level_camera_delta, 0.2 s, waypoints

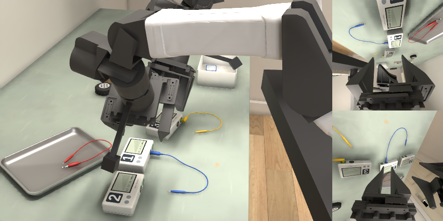R 38 428 748, -28 85 -44, -18 -49 -85, 19. L -44 418 618, 12 77 63, -97 -4 22, 75. Camera 542, 0 51 86, 100 -1 0

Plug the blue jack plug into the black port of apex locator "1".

R503496502499499500500 L503500497
